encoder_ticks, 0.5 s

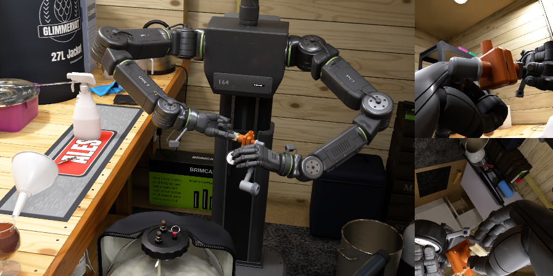R joints 104 40 -124 104 9 43 -41, 461 13 1092, 34 94 -4, -85 29 -43, 21, tips 13 23 104, 21 56 105, 6 56 105, -8 34 52, -18 33 46. L joints 65 46 -93 92 -148 -42 -113, 508 28 1051, -5 -94 -32, -50 31 -81, 14, tips 17 -24 104, 16 -51 106, 4 -50 104, -10 -46 101, -23 -47 92. Torso joints 777. Camera 1878 141 1762, -89 -13 -43, -16 99 3
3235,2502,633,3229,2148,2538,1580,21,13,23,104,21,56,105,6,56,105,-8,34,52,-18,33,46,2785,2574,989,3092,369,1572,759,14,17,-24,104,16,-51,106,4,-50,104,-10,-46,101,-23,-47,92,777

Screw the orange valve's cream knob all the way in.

3211,2535,633,3220,2185,2608,1614,25,13,21,105,20,58,105,5,58,105,-9,34,54,-17,32,49,2785,2575,989,3093,368,1572,759,1,18,-59,88,17,-28,95,4,-48,104,-9,-42,99,-23,-48,92,777
